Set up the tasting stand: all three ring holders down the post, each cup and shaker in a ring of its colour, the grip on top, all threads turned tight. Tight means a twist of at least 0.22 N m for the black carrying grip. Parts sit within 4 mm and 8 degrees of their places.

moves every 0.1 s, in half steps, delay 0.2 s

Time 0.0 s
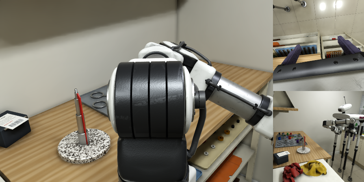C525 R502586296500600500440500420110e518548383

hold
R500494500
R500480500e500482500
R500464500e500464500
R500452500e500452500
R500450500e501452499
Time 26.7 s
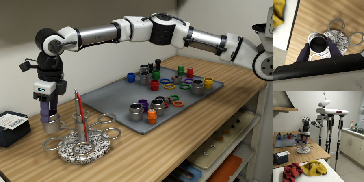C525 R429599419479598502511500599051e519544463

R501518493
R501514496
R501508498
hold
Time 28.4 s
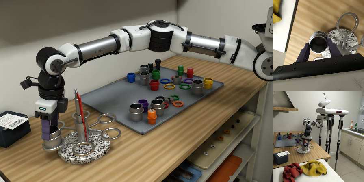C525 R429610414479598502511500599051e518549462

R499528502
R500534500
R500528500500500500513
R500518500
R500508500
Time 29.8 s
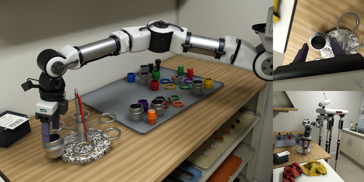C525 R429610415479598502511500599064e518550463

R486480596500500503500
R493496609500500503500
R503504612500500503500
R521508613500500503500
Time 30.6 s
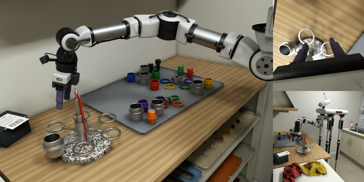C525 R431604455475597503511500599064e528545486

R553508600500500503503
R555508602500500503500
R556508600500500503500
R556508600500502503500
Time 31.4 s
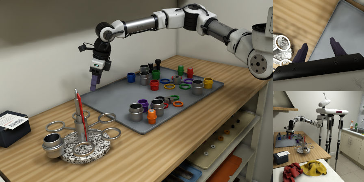C525 R454607497471596503511500599067e557544515

R556508600500500503500
R556508600500500503500
R555508602500500503500
R555508602500500503500
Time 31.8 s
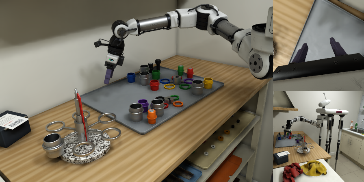C525 R466609518469595503511500599067e572546523

R556510600500502503500
R556510600
R556508600500500503500
R556508600
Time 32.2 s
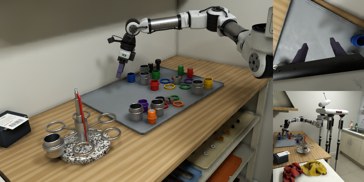C525 R477611540467594504511500599067e585549528

R555508602500500503500
R553510600500500503500
R554510599502500504500
R556510600502500504500
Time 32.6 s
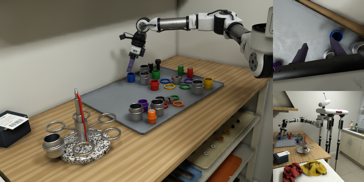C525 R488613561465594504511500599067e594554531

R556510600500502503500
R551510591
R543510577
R533508559
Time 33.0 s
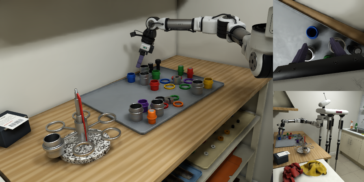C525 R499614579463593504511500599067e599559532

R522506540
R511502521
hold
R500500500500500500500
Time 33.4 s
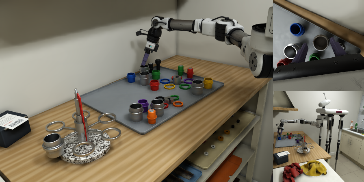C525 R506616593463593504512500599067e597562532

R500500500
hold
R500502500
R500516500
R500532500
R499538502
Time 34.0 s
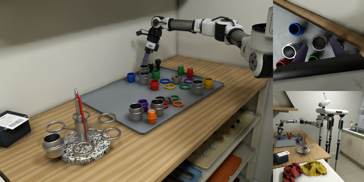C525 R506616593463593504512500599067e596562532

R499532502500500500472
R500518500
R500508500
hold
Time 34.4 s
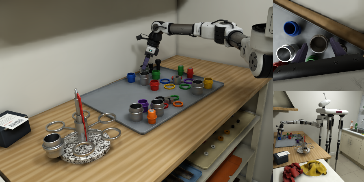C525 R506623594463593504511500599067e596566532

R500502500
hold
hold
hold
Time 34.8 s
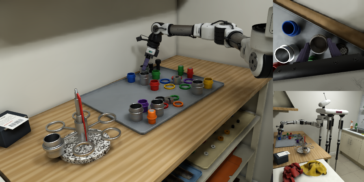C525 R506624594463593504511500599051e596566532

hold
R500472497
R498442493
R491420483
R482422465
R471434444
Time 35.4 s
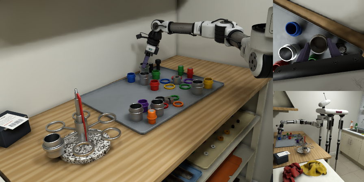C525 R506619593463593504512500599050e597563532

R460450425
R451468410500498500500
R447480402500496500500
R444490397500494500500
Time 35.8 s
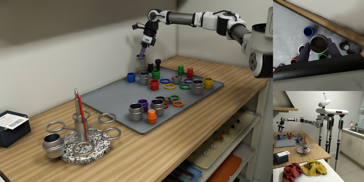C525 R500605582463593505512500599050e598555531

R442494396500494500500e482476494
R442496396500494500500e475476493
R445494395500494500500e471478492
R445496395499494502500
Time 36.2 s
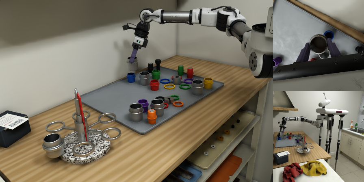C525 R490602564463593504509500600050e596550530

R444496397499494502500
R444496397500492500500
R445494395
R445494395500494500500
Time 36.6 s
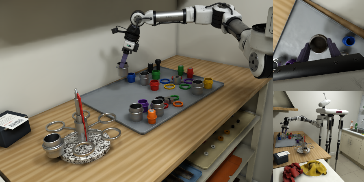C525 R477601539462593502504500600050e589546528

R445494395500494500500
R444496397500494500500
R442494396500494500500
R443494394499494502500
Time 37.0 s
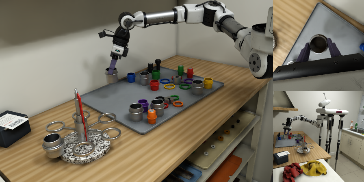C525 R466600517463593500500500600050e578543525

R445496395499494502500
R445496398500494500500
R444496397500494500500
R443494394500494500500
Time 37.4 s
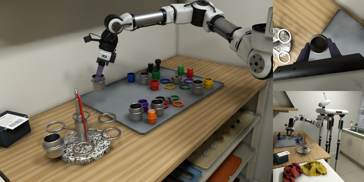C525 R454599495462593498495500600050e564541518

R445494395500494500500
R445494395500494500500
R446496397499494502500
R450496405499494502500
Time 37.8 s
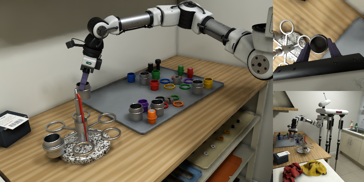C525 R442598474463593497491500600050e549541508

R456498417500496500500
R463500430500496500500
R471504444
R477510459500498500500
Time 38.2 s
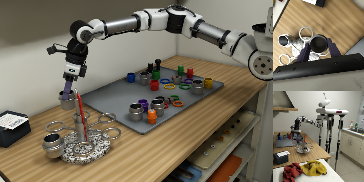C525 R432598454463593495487500599050e535542495

R482514468
R487516477
R492516484
R496516492
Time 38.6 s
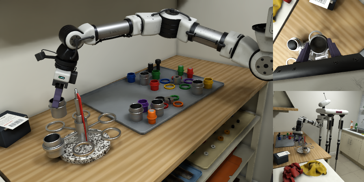C525 R427600444464593495486500599050e529544487

R498514496
R500508500
hold
R500500500
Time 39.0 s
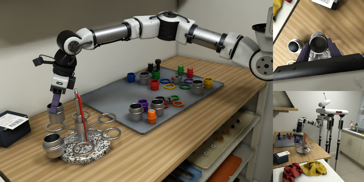C525 R425603442463593495486500599050e528546485

hold
hold
hold
R494504498
R489508494
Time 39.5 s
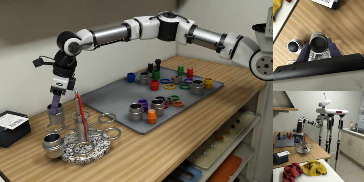C525 R425603441463593495486500599050e528546485

R488508493
R489506494
R495508496
R500512497
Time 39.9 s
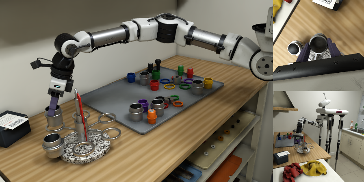C525 R423605440463593495486500599050e526547484

R500514500
R500514500
R500514500
R500514500
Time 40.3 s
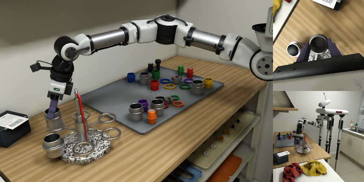C525 R423607440463593495486500599050e526548483

hold
hold
hold
hold
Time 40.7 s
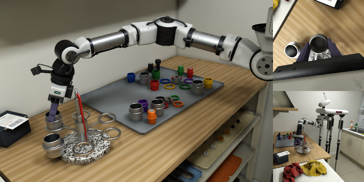C525 R423609440463593495485500599050e526550483

hold
R500514500
R500528500
R500534500
R499530502500500500514
R500520503
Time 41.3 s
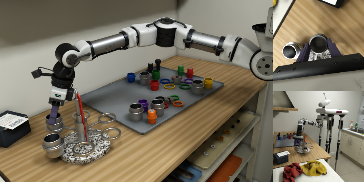C525 R423613440463593495485500599050e525551483

R500508500
hold
R500500500
hold
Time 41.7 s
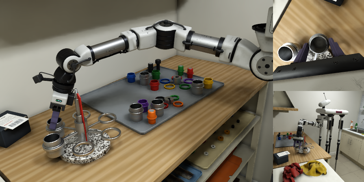C525 R423617440463593495485500599064e525553484

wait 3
R500474500
R505450504
R515438520
R526448538
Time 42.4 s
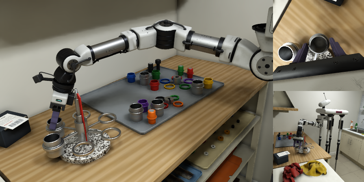C525 R423615440463593495485500599064e525552484

R539462561501500496500
R552482579501500493500
R560496588500500490500
R564506594500500490500
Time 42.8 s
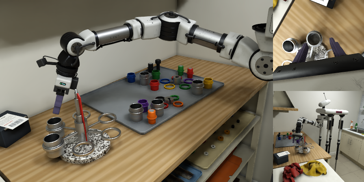C525 R428604448464593495486500599064e530546490

R564512594502500491500
R563514595502498491500
R564512594500498490500
R564512594500500490500
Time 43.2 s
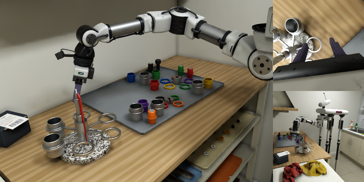C525 R441605467470595496486500599064e542544504

R564514594502500491500
R563514595502500491503
R563514595501500488500
R563512595501500488500
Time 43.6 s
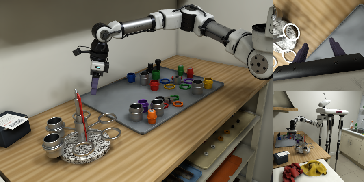C525 R454607487476597496485500599064e555544514

R564512594502500491500
R565512595502500491500
R565512595502500491500
R563514595502500491500
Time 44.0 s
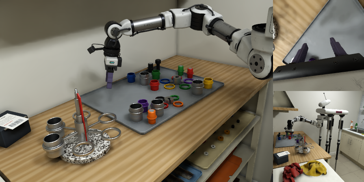C525 R467610506482598497485500599067e567545521

R563512595502500491500
R564512594500500490500
R564512594500502490500
R564512594502500491500
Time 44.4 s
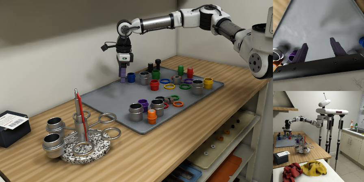C525 R479612524488599498485500599067e578547526

R563512595502500491500
R564512594502500491500
R557510586502500491500
R551508574
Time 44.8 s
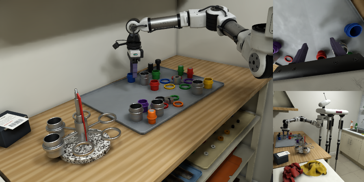C525 R494615546495600499485500599067e585549528

R536506554501500496500
R526504538
R511502519
hold
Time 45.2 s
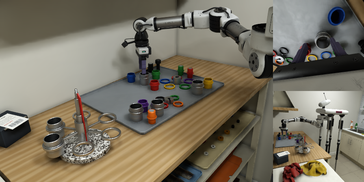C525 R505617562499600500485500599067e589551529

R500500500
hold
R500504500
R500518500
R502534501
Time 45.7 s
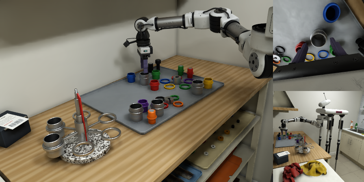C525 R506617564500600500485500599067e589551529

R502538501
R502530501500500500472
R500518500
R500510500
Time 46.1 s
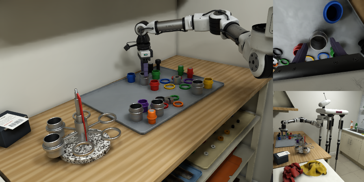C525 R506623565500600500485500599067e589554530

hold
hold
hold
hold
